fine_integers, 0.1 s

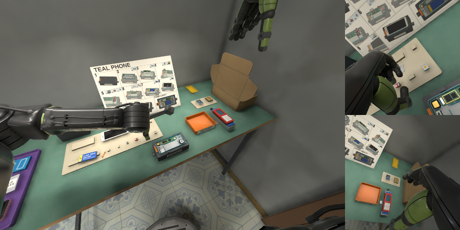R 421 -256 418, 0 0 -100, 100 0 0, 96, tips 15 -12 123, 21 106 124, 4 106 125, -13 107 122, -28 104 102. L 457 44 67, 2 -4 -100, -96 -27 -1, 10, tips 17 -29 107, 18 -65 108, 6 -43 74, -10 -40 66, -21 -39 59. Base. Head -10 42. Camera 104 -15 484, 73 -12 -67, -17 -99 0
42110,-25645,41847,-22189,-22179,-11,9600,1495,-1203,12307,2111,10564,12424,395,10633,12532,-1254,10668,12163,-2815,10436,10223,45658,4428,6740,24829,-18882,669,1050,1737,-2889,10654,1799,-6547,10777,624,-4330,7419,-1006,-4030,6581,-2144,-3921,5914,0,0,0,-1660,7361

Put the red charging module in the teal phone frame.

42085,-25565,41907,-22196,-22195,9,9600,1492,-1200,12307,2112,10562,12425,393,10631,12533,-1256,10666,12164,-2816,10434,10224,46751,8115,4940,25097,-18917,160,1046,1749,-2894,10673,1797,-6562,10784,623,-4344,7480,-1008,-4034,6584,-2119,-3921,5925,0,6,-2,-1660,7361
